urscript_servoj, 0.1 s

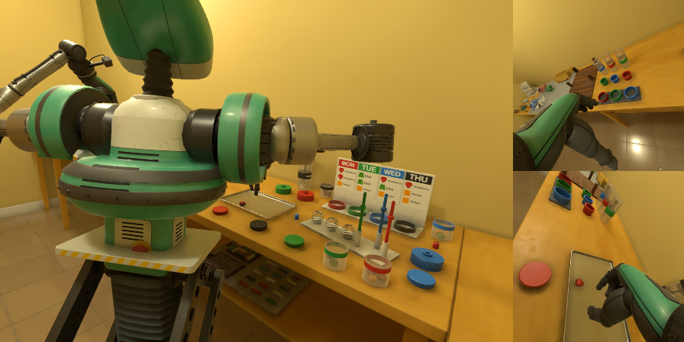R joints 98 72 -100 132 -121 53 -139, 440 -162 82, 0 -1 -100, 88 47 0, 20, tips 15 22 124, 15 72 126, 6 44 74, -10 40 66, -22 39 59. L joints -10 83 63 123 90 -98 26, 378 382 340, 0 0 -100, -100 0 0, 96, tips 15 12 123, 21 -106 124, 4 -106 125, -13 -107 122, -28 -104 102. Torso joints 232. Base. Camera -507 -305 408, 96 14 -25, 15 -99 5
servoj([1.7027, 1.2571, -1.7416, 2.2973, -2.1074, 0.9220, -2.4182]) # right
rq_move(201) # right
set_thumb([0.015, 0.022, 0.124]) # right
set_index([0.015, 0.072, 0.126]) # right
set_middle([0.006, 0.044, 0.074]) # right
set_ring([-0.010, 0.040, 0.066]) # right
set_little([-0.022, 0.039, 0.059]) # right
servoj([-0.1810, 1.4429, 1.0930, 2.1403, 1.5753, -1.7138, 0.4591]) # left
rq_move(0) # left
set_thumb([0.015, 0.012, 0.123]) # left
set_index([0.021, -0.106, 0.124]) # left
set_middle([0.004, -0.106, 0.125]) # left
set_ring([-0.013, -0.107, 0.122]) # left
set_little([-0.028, -0.104, 0.102]) # left
set_torso([0.232])
set_base([0.000, 0.000, 0.0000])

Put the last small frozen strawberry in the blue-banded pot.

servoj([1.6811, 1.1305, -1.7335, 2.2146, -2.0803, 0.8878, -2.4807]) # right
rq_move(200) # right
set_thumb([0.015, 0.023, 0.125]) # right
set_index([0.014, 0.071, 0.126]) # right
set_ring([-0.010, 0.040, 0.065]) # right
set_little([-0.021, 0.039, 0.059]) # right
servoj([-0.1806, 1.4429, 1.0933, 2.1407, 1.5764, -1.7143, 0.4599]) # left
